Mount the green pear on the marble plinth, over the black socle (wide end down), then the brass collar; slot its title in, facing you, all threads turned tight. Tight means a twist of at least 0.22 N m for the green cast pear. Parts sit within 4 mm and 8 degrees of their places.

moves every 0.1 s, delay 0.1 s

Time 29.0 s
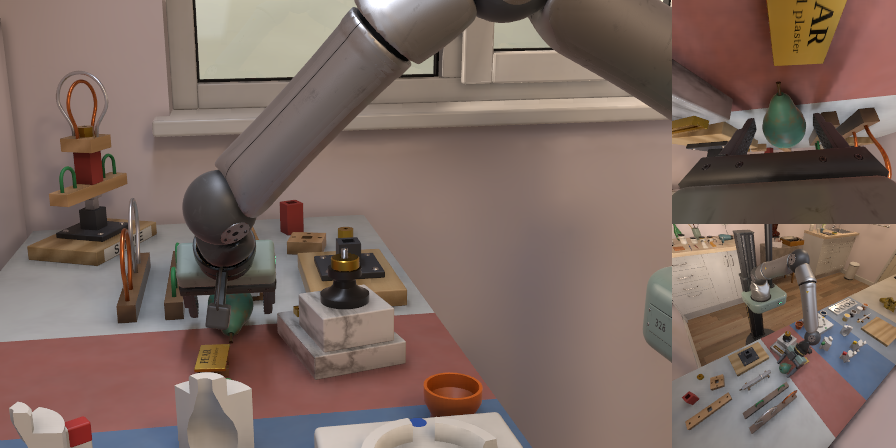C515 R469590484493574567401500489082e542488432

hold
hold
R500500500500500500460
R500500500500500500460
R500500500500500500460
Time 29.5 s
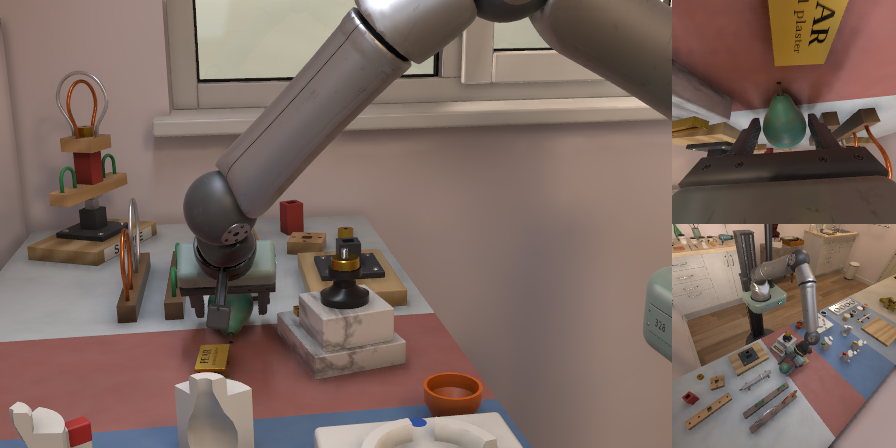C515 R469590484492574567401500489056e542488432

R500500500500500500490
R501493499501496497490
R505480497503488492490e510482503
R509469494505478486500
R513465492508470479500
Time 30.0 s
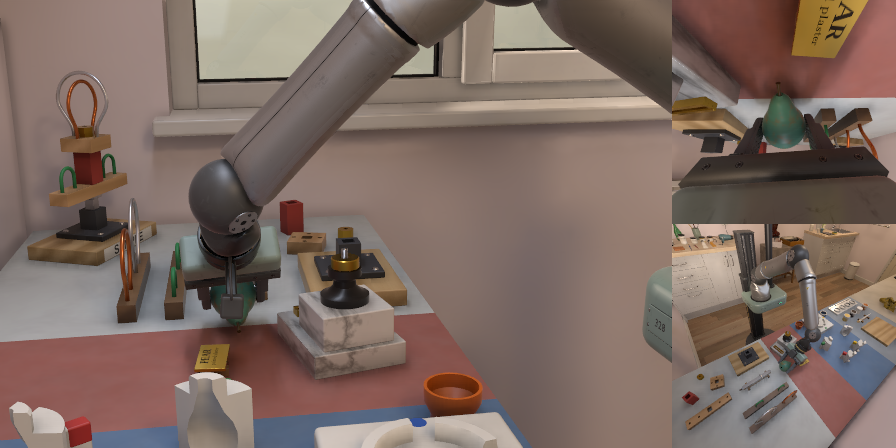C515 R471583483488572568405512471056e546481433

R515468489511465475500
R516471489513464473500
R516473490515464473500
R516475490516465473500
R516477489517467472500
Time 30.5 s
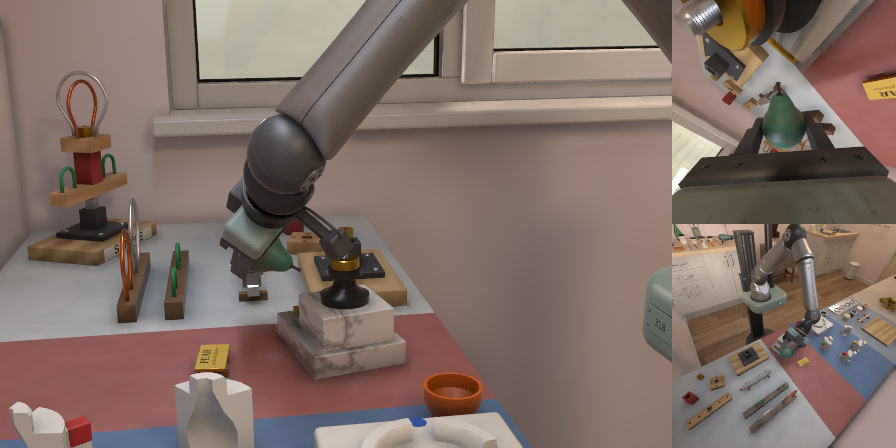C515 R480567477474563573461562432056e560466431

R515478489518468471500
R516479489520468471500
R516480489521469471500
R516482489522470471500
R516483490523471471500
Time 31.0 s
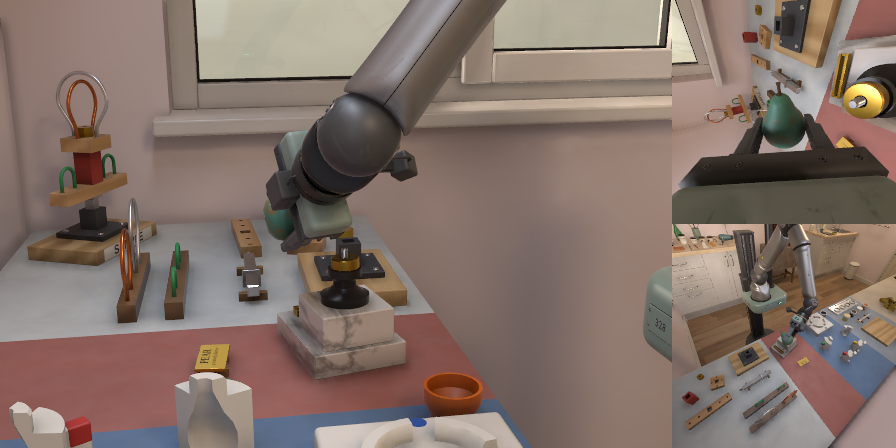C515 R489556471460552575540584463056e572457431

R516485489525473471500
R516487488526474471500
R516489489527475471500
R516490490528476471500
R514495489527479473500
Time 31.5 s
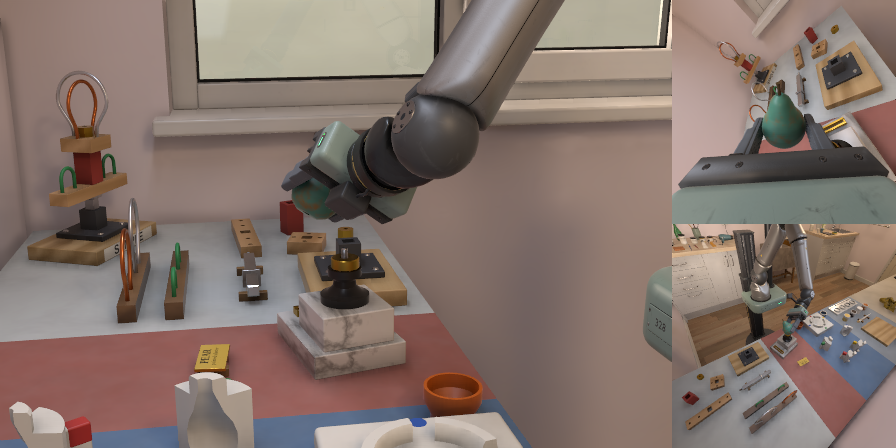C515 R498549465447539575582548532056e581452430

R513500490525482476500
R511507492522485480500
R509513495517489485500
R506514496511493490500
R503513498505497495500
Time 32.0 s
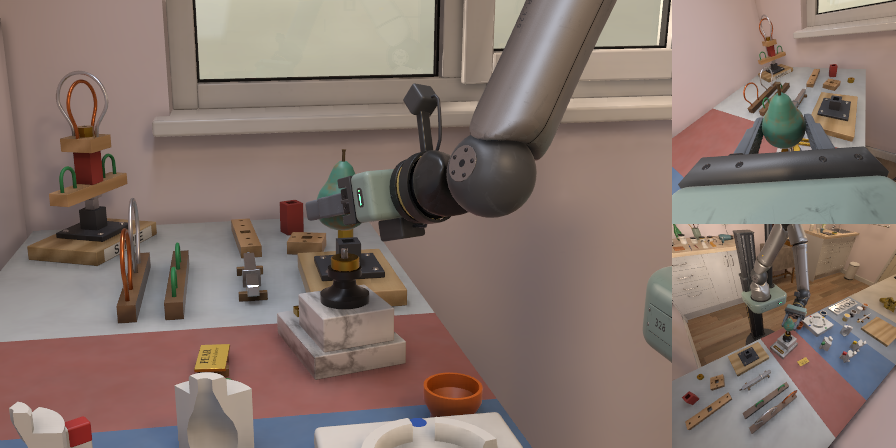C515 R503553461440531574578502562056e580455425

R501508499502499498500
R500504500
hold
hold
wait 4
R500500500
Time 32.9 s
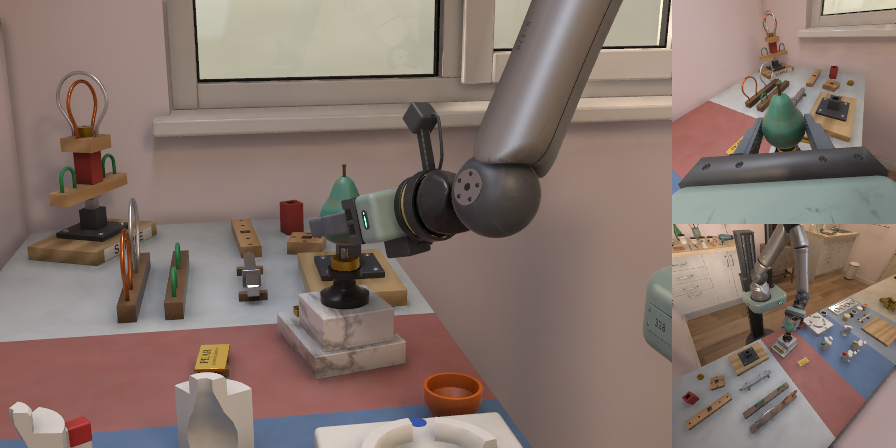C515 R504555461440531574578500563056e578456424

R500502500499500501500
R500504500
R500504501
R500505501
R500505500
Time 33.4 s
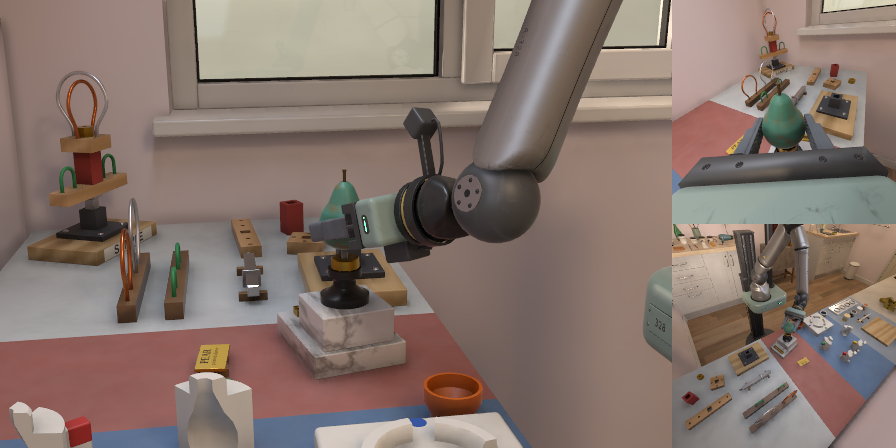C515 R503557461440531574578501563056e577457423

R500504499
R500504500
R500504499
R500500500500500500500
hold
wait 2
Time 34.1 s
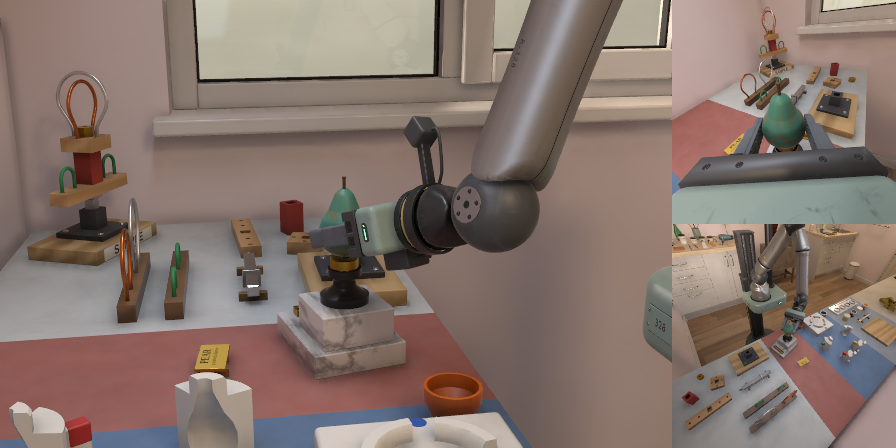C515 R503559461440530574578501563056e575458422

hold
hold
R500500500500500500527
hold
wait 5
R500500500496500497500
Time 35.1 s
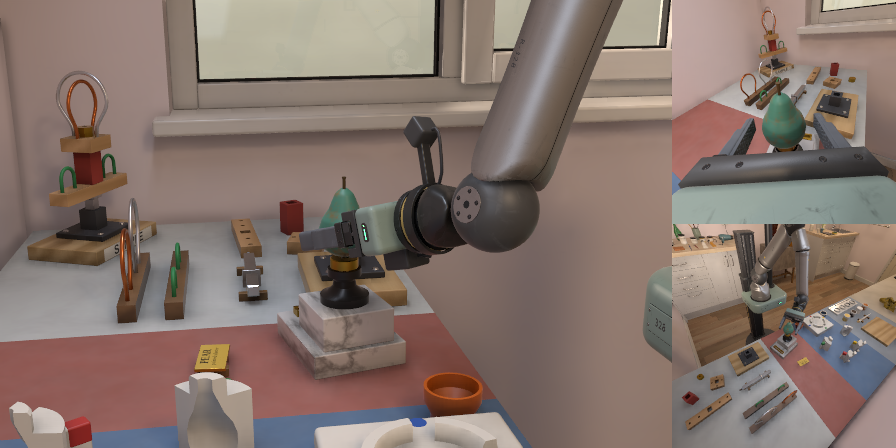C515 R503559461440530574578501563083e575458422

R501502499490500492500
R502502499484500487500
R502503498480500484500
R502502498479500483500
R502502498479500482500
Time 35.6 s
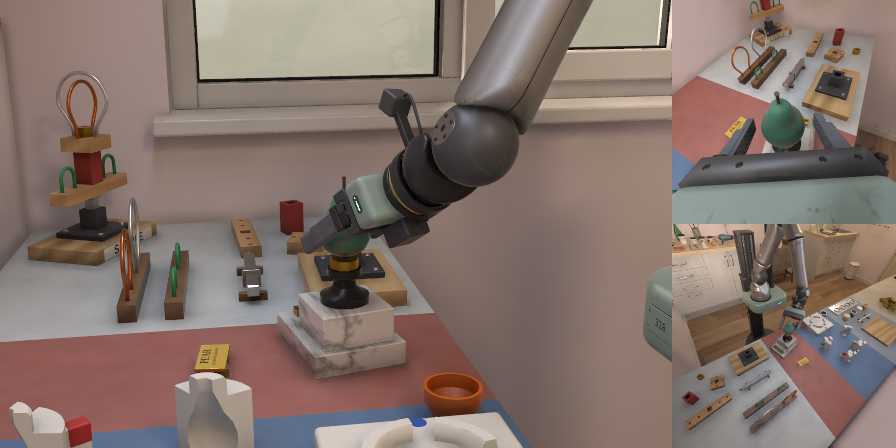C515 R504560461452564560578501562083e584449436

R501501497483496481500
R500501498488489480500
R501501498490485480500
R502501499491483481500
R502500498490481481500
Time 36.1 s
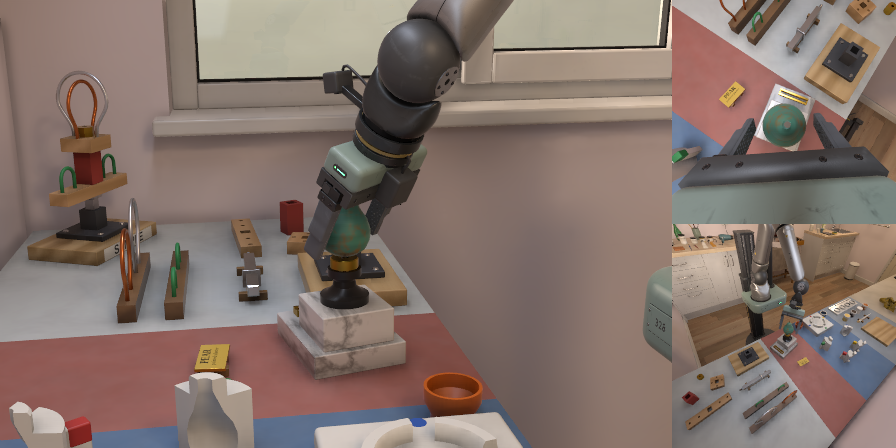C515 R505560460472590534563490577083e587446449

R501500497488479481500
R501500498487477482500
R502500498487474483500
R502500498488476486500
R501500499490480490500
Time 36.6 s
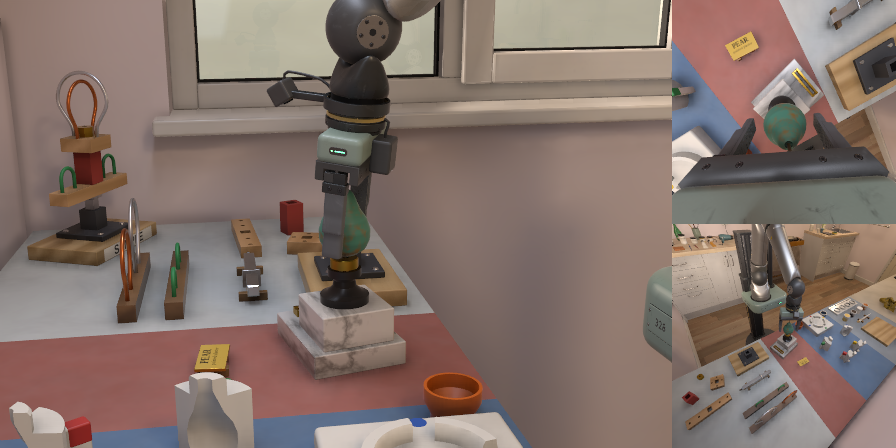C515 R506560458495600505521496598083e581448461

R501500499494487494500
hold
hold
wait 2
R500500500500499500460
R500500500500499500460
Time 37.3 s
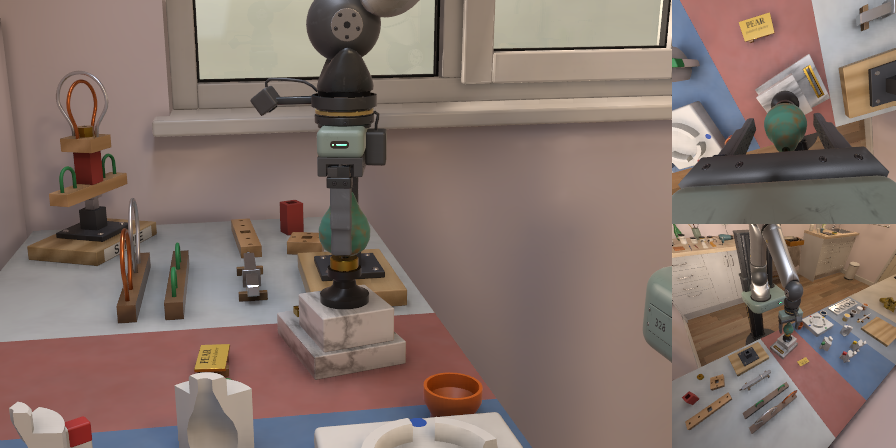C515 R506560458500600500510500600083e580449464

R500500500500500500460
R500500498500500500490
R500500499500507500490
R500500499500528500490
R500500499500546500500
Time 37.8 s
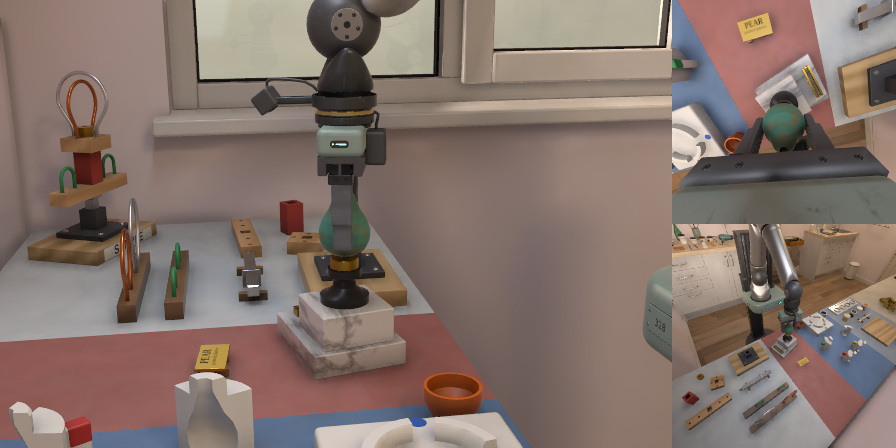C515 R506560459500600500519500598056e580449463

R500500499500552500500
R500500499500554500500
R500500499500554500500
R500500499500554500500
R500500500500554500500
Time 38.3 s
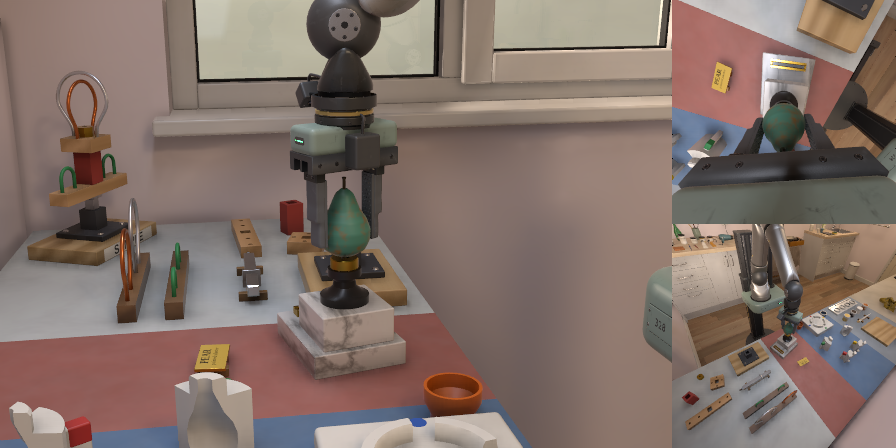C515 R506560458500600500593500536056e580449458

R501500500500553499500
R501500500500553499500
R501500500500554499500
R501501500500554499500
R502501500500553500500
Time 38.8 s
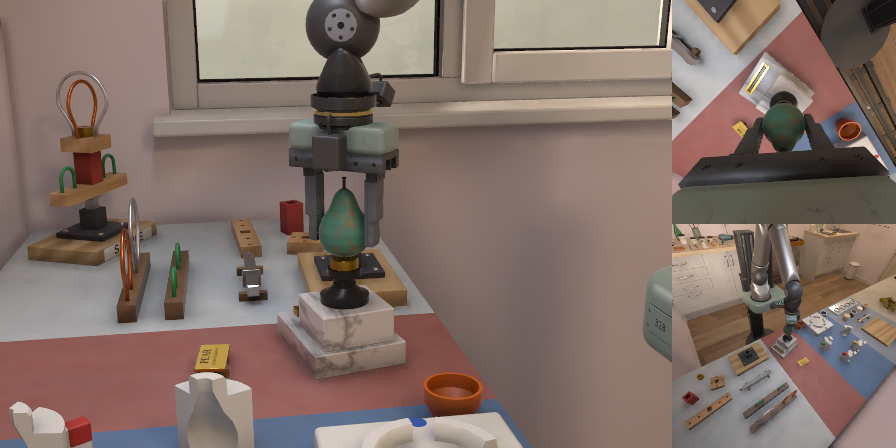C515 R505560459500600500579500439056e579449453

R502501499500554500500
R502501499500554499500
R502501499500554499500e499502486
R502501499500553500500
R502501499499553500500
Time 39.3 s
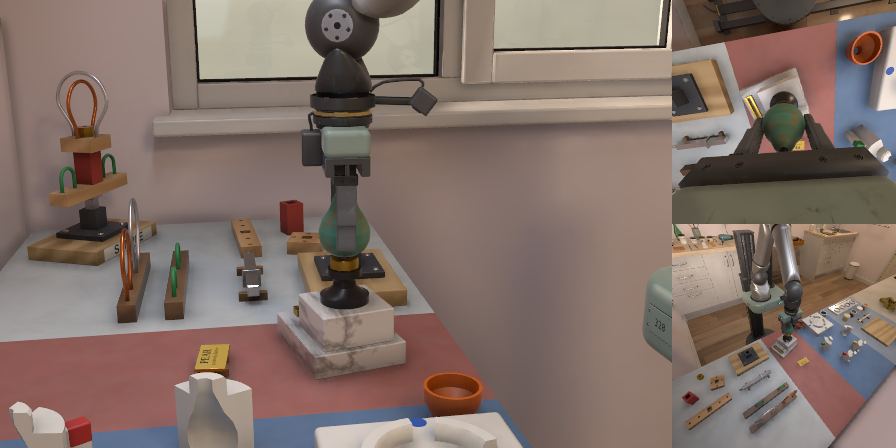C515 R505560459500600500488500401056e579450447

R502501498499554500500
R502501498499554500500
R502501498499554500500
R502501498499554500500
R502501497499549500500
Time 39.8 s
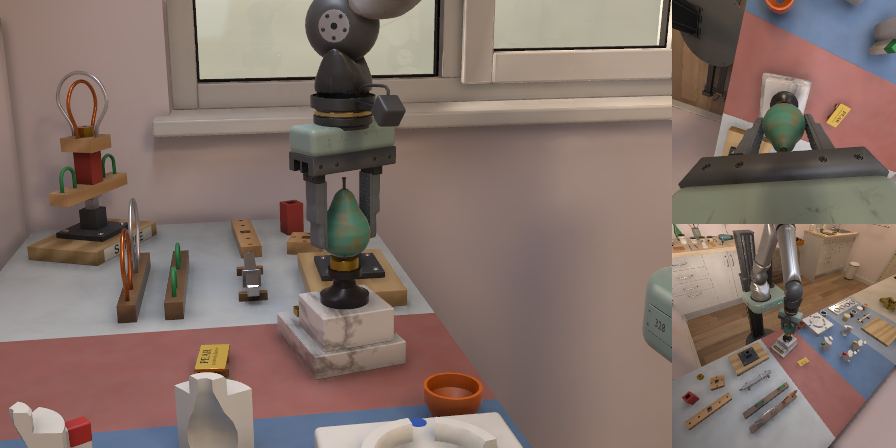C515 R505560459500600501409500459056e578451440

R501501497499535500500
R501500497499523500500
R501500497500518500500
R501500497500517500500
R501500497500517501500e500502492
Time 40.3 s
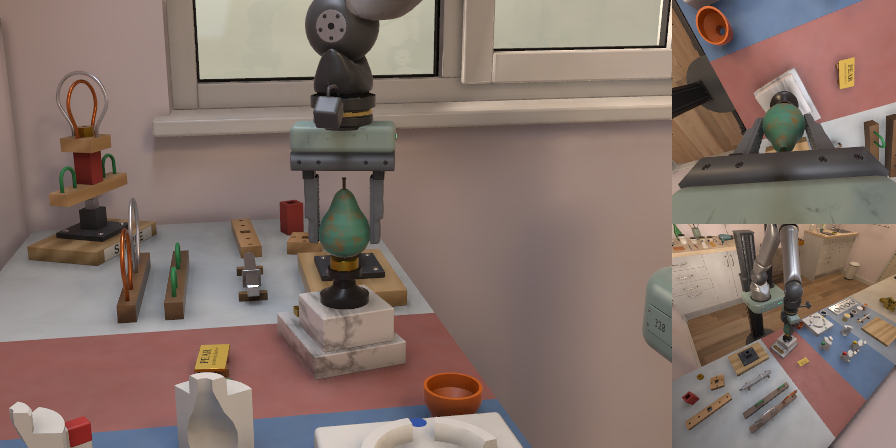C515 R506560459500600500401500515056e578452437

R501501497500522501500
R500501497500536501500
R500501498500548501500
R500501498500553501500
R500501498500553501500
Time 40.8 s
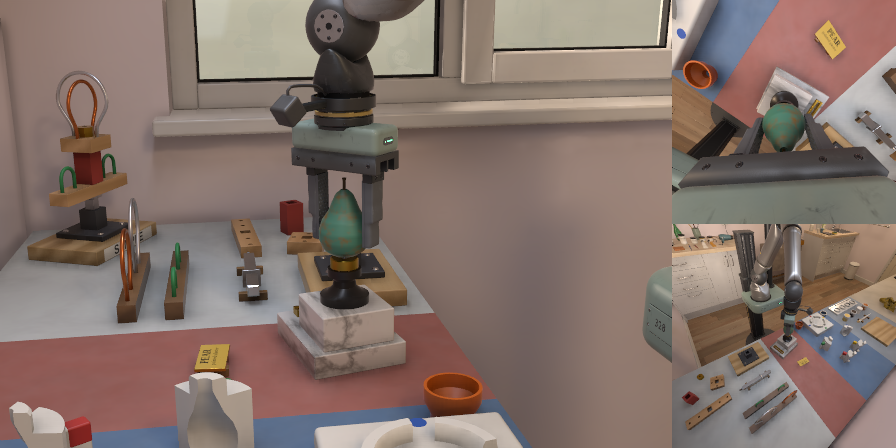C515 R506560459500600500432500573056e577454430

R500501498500553500500
R500501498500554500500
R500501498501554500500
R500501499500547500500e494516472
R500501499500526500500
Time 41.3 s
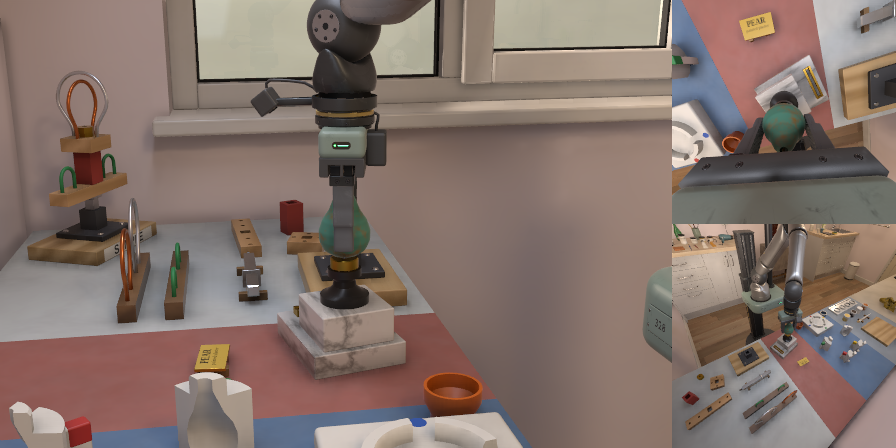C515 R506560459500600500526500596056e575460418

hold
hold
R500500499500495500512
R500500499500488500500
R500501500501471500500
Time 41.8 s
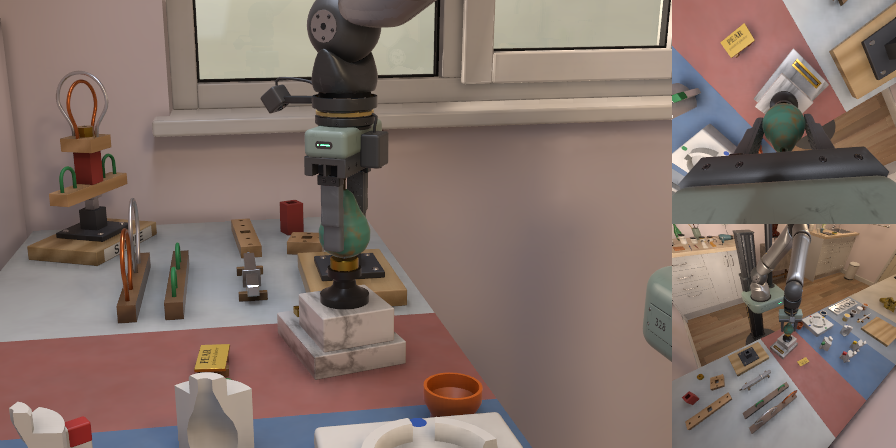C515 R506560458500600500535500594068e575461417

R500501500501455500500
R500500500500449500500
R500499500500447500500
R500499500500447500500
R500500500500447500500
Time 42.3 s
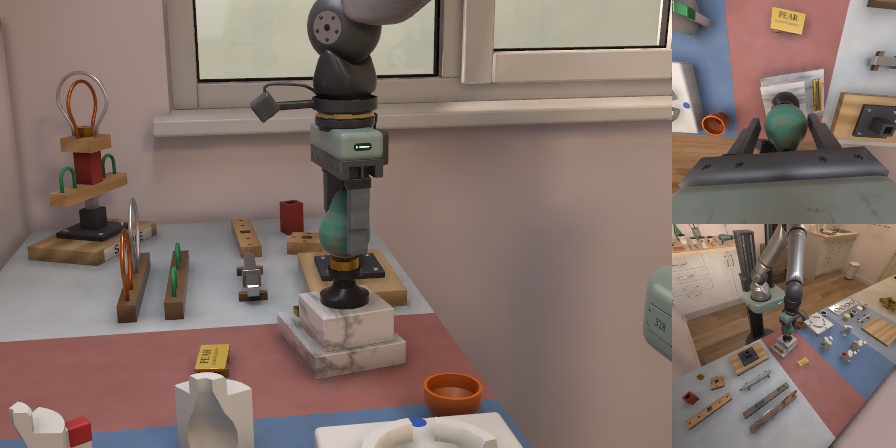C515 R506561458500600500450499587068e577455428

R500500501500447500500
R500500500500447500500
R500500500500447499500
R500500500500447499500
R500500500500448500500
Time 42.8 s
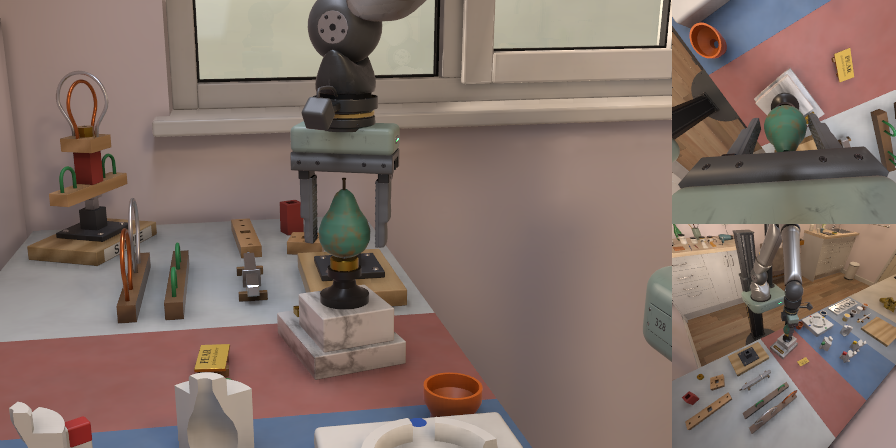C515 R506561458500600500400500503068e578452438

R500500500499448500500
R500500500500447500500
R500500500500447500500
R500500500500447500500
R499500500500447500500
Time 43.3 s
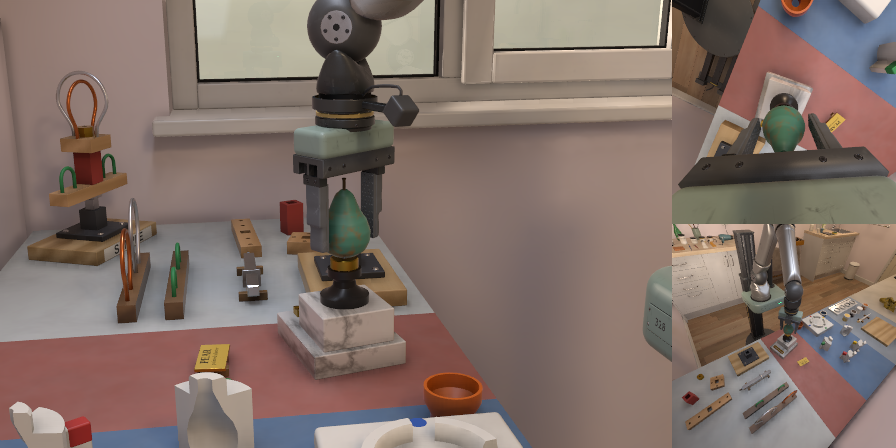C515 R506561458500600500445500417068e579450445

R500500500500447500500e500499508
R501500500500447500500
R500500500500447500500
R500500500500447500500
R500500500500447500500
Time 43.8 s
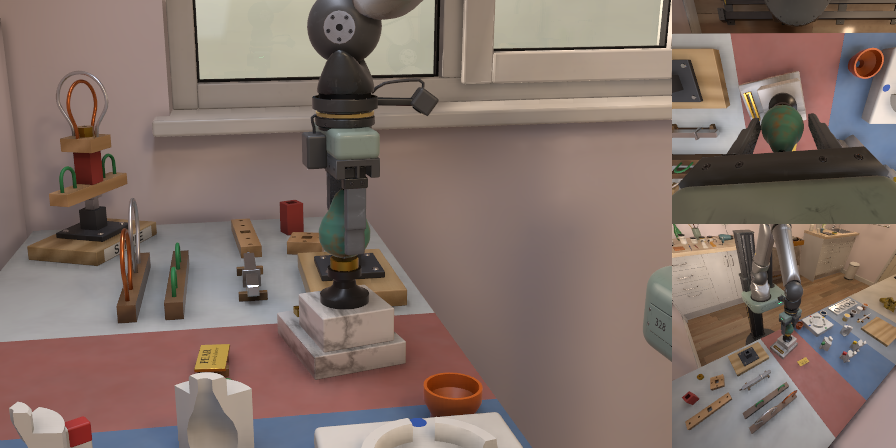C515 R506561458500600500542500409068e579449451

R500500500500447500500
R500500500500448500500
R500500500500447500500
R500500500500447500500
R500500500500447500500
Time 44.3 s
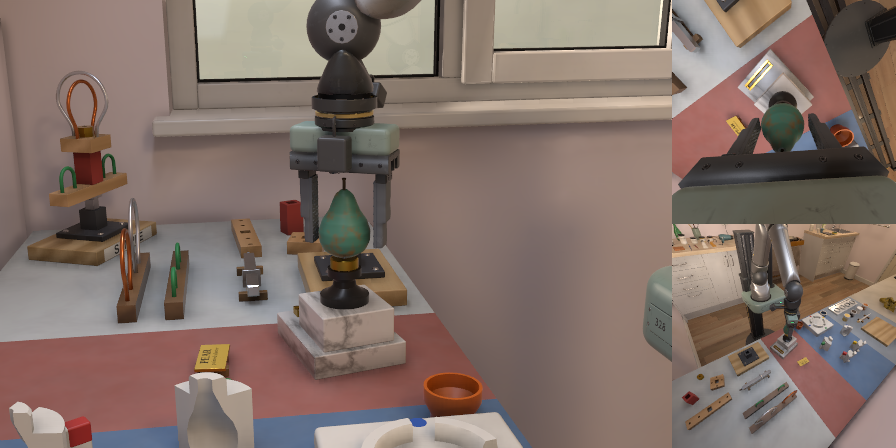C515 R506561458500600500599500488068e579449456

R500500500500447500500
R500500500500447500500
R500500500500447500500
R500500500500447500500e501501506
R500500500500447500500
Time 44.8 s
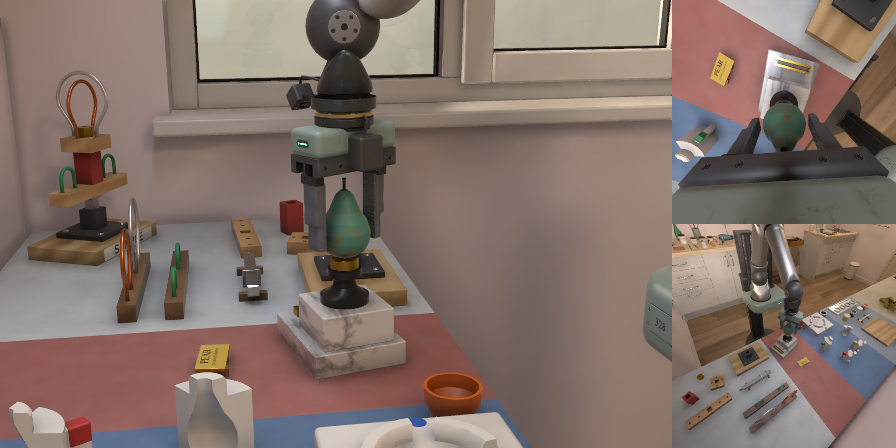C515 R506561458500600500562500579068e579449461

R500500499500451500500
R500500501500470500500
hold
hold
hold
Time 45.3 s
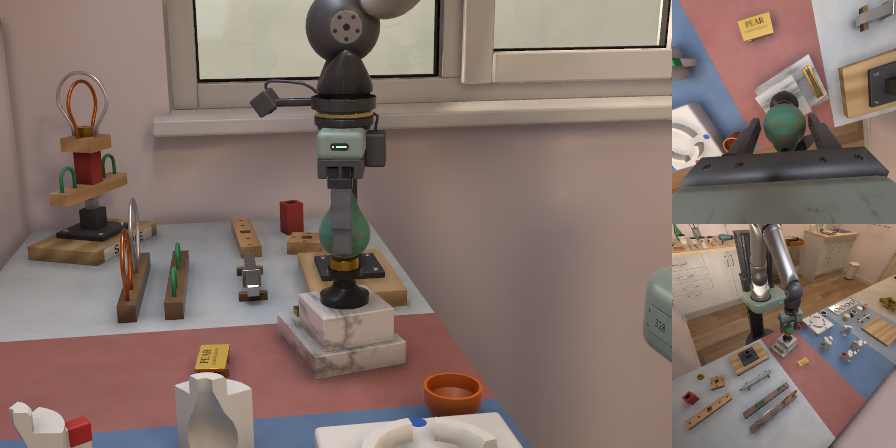C515 R506561458500600500509500600068e579450464

R500500499500500500460
R500500499500500500460
R500500499499500500460
R500500498500500500490
R500500498500512500490
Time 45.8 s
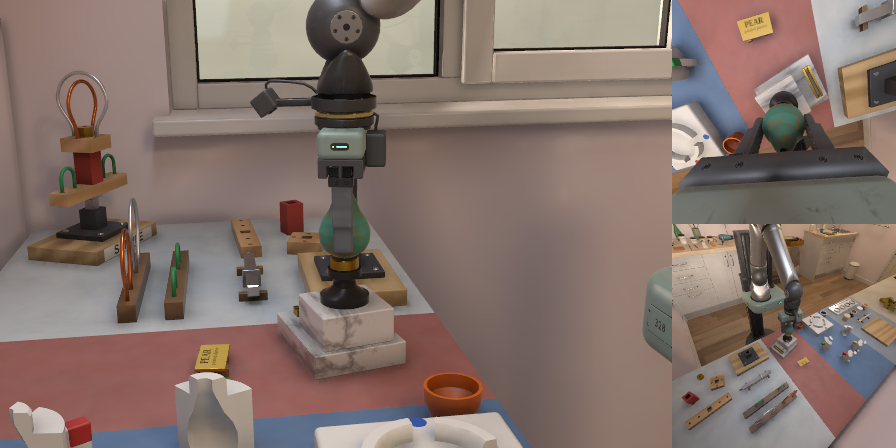C515 R506561459500600500509499600056e579450464

R500500498500534500490
R500500498500549500500
R500500498500554500500
R500500499500554500500
R500500499500555500500
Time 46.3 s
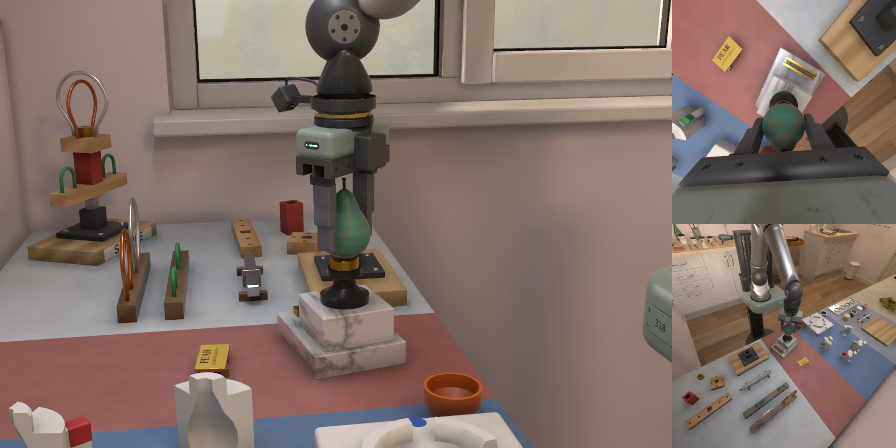C515 R506561459500600500574500567056e579449459

R500500499500555500500
R501500499500554500500
R501500499500554500500
R501500499500554500500
R501500499500554500500
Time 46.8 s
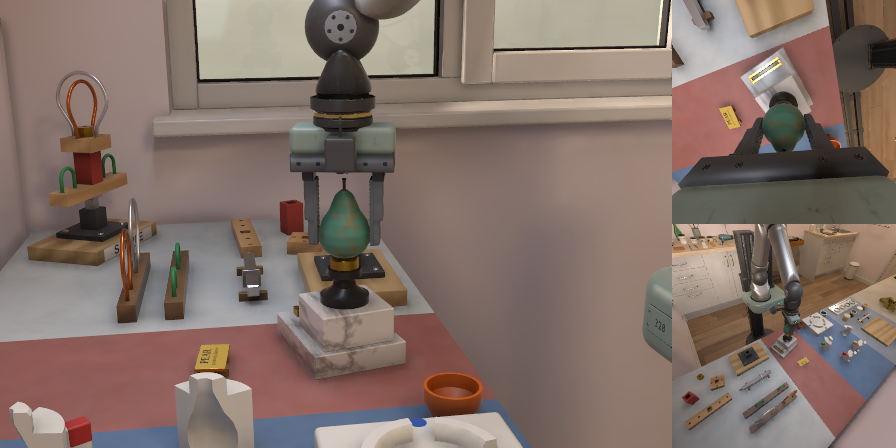C515 R505561458500600500596500470056e579449455

R501500499501554500500
R502500499501555500500e500500486
R502500499500555500500
R502500499500554500500
R502500499500554500500
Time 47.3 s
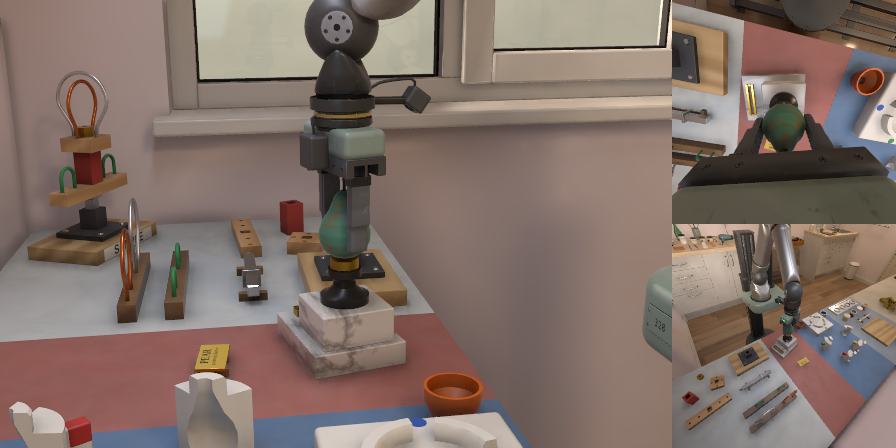C515 R505561459500600499523500403056e579450449

R502500498500554500500
R502500498500554499500
R502500498500554499500
R502500498500554499500
R502500497500554499500e499503483
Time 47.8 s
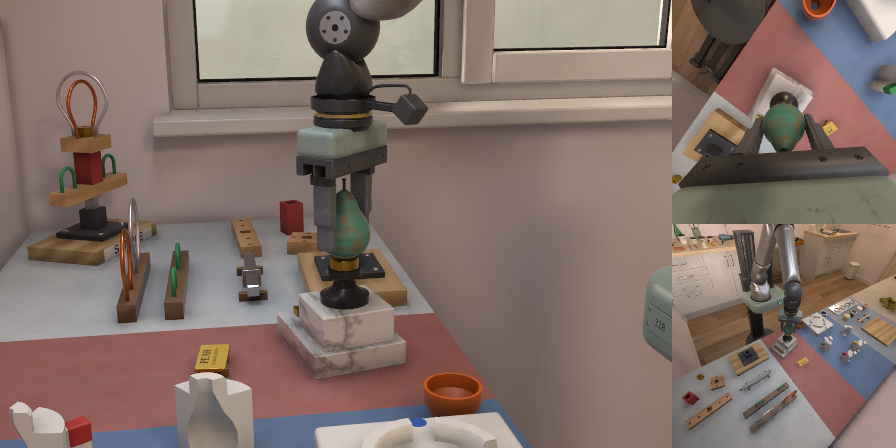C515 R505561459499600500429500430056e578451443

R502500497500554499500
R502500497500554500500
R501500497500554500500
R501500497499555500500
R501500497499554500500
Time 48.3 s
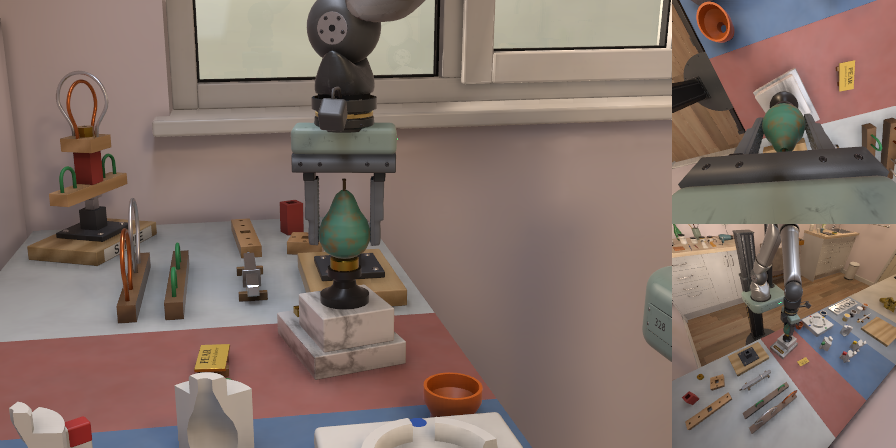C515 R506561459500600500403499525056e578453434

R501500497500554500500
R501500497500554500500
R500500497500554500500e497511477
R500500497500554500500
R500500498500554500500
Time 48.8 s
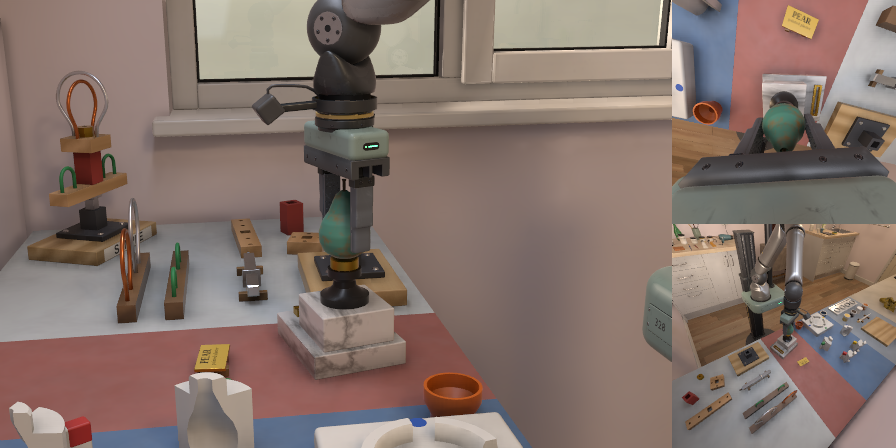C515 R506561459500600500472500596056e576458423

R500500498500554500500
R500500498500542500500e495515476
R500500498500520500500
hold
hold
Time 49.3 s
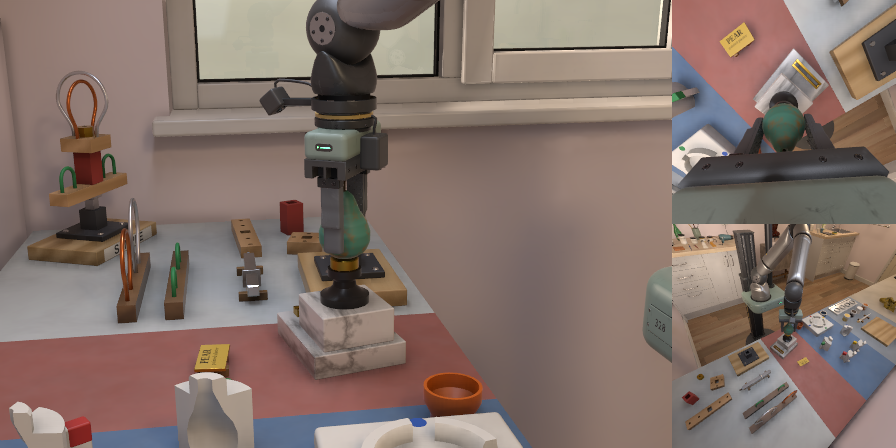C515 R506561459500600500539500592056e574463415

R500500500
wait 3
R500500499500496500512
R501500498500488500500
R501500498500472500500
R500500500500456500500
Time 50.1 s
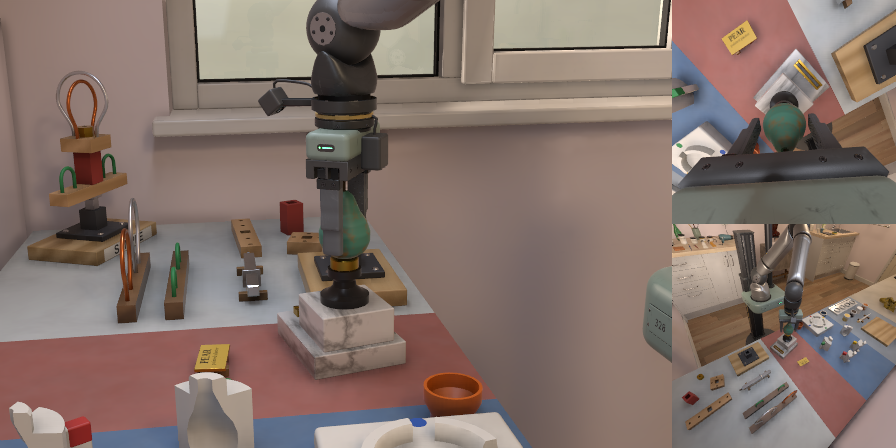C515 R506561458500600500526500597068e575461417

R500500501500449500500
R500500500500448500500
R500500500499448500500
R500500500499448500500
R500499500500448500500
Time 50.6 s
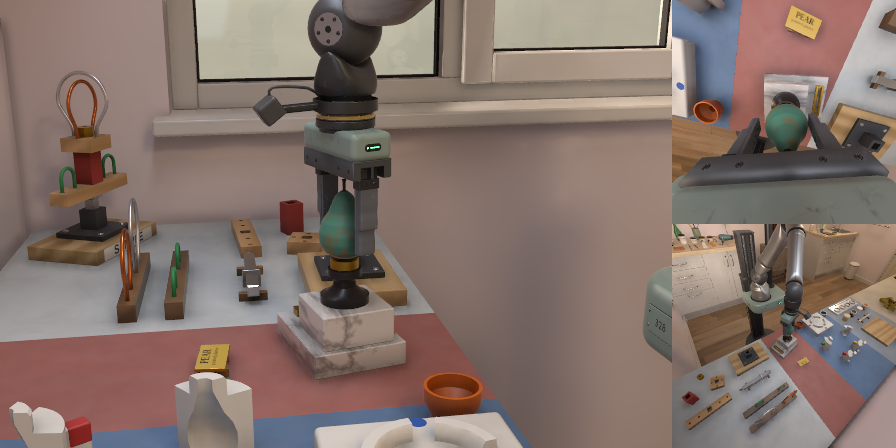C515 R506561458500600500435500576068e577455429

R500499500500448500500
R500500500500448500500
R500500500500448500500
R500500500500448500500
R500500500500448500500
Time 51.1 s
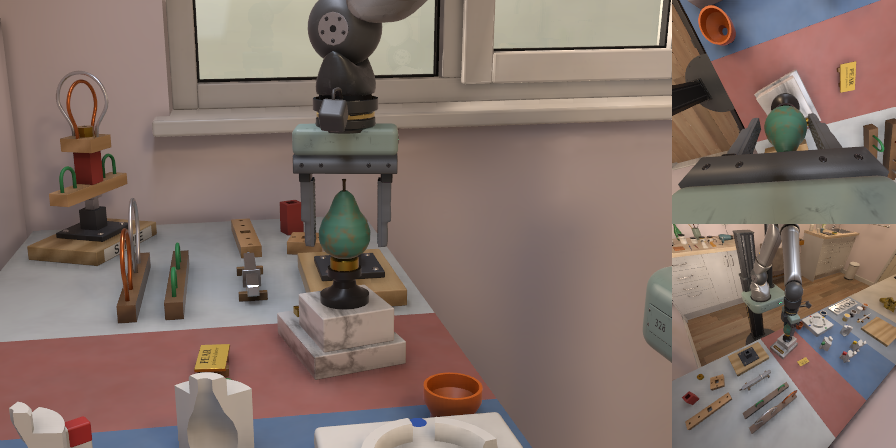C515 R506561458500600500401500486068e578451438

R500500500500448500500
R500500500500448500500
R500500500500448500500
R500500500500448500500
R500500500500448500500
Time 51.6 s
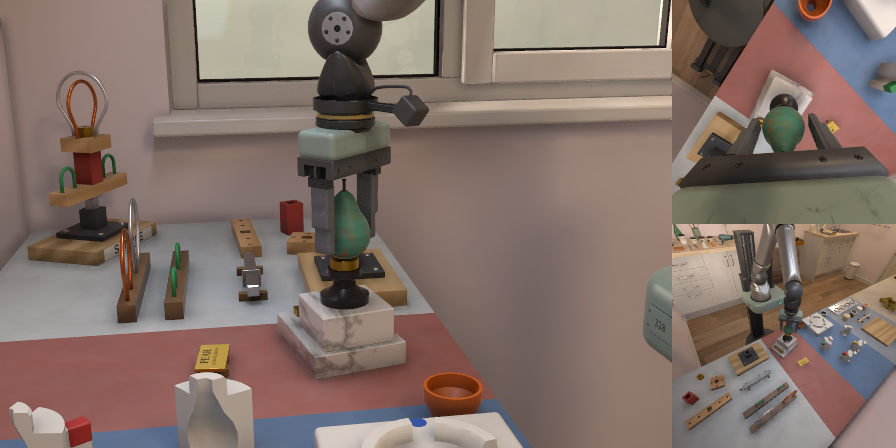C515 R506561458500600500459500409068e579450446

R500500500500448500500e500499507
R500500500500448499500
R500500500500448499500
R500500501500448500500
R500500500500448501500
